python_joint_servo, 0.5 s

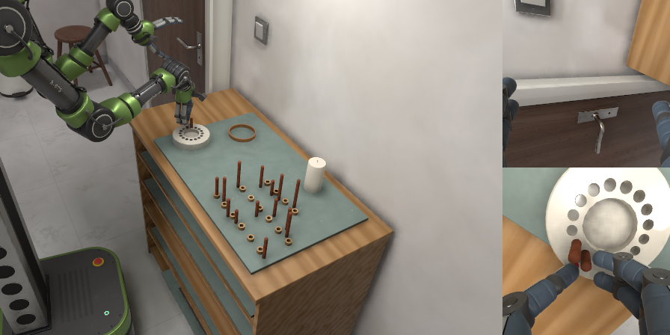R joints -33 23 76 13 -62 159, 565 121 936, -1 -2 -100, -62 -79 2, 13, tips 0 -16 145, 12 15 147, -12 14 146. L joints 12 2 132 0 -106 0, 576 328 1161, 91 19 -38, -37 -8 -93, 126, tips 0 75 145, 12 -74 147, -12 -74 147. Torso joints 731. Base. Camera 229 -1209 1825, 33 70 -63, 92 -37 6
right.servo_j([-0.581, 0.409, 1.323, 0.222, -1.089, 2.777])
right.gripper.move(0.013)
right.move_thumb(0.000, -0.016, 0.145)
right.move_index(0.012, 0.015, 0.147)
right.move_middle(-0.012, 0.014, 0.146)
left.servo_j([0.213, 0.037, 2.305, 0.005, -1.853, 0.003])
left.gripper.move(0.126)
left.move_thumb(0.000, 0.075, 0.145)
left.move_index(0.012, -0.074, 0.147)
left.move_middle(-0.012, -0.074, 0.147)
torso.move(0.731)
base.move(0.000, 0.000, 0.000)

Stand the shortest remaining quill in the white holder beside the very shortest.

right.servo_j([-0.543, 0.392, 1.517, 0.234, -1.259, 2.779])
right.gripper.move(0.014)
right.move_thumb(0.000, -0.015, 0.145)
right.move_middle(-0.012, 0.015, 0.146)
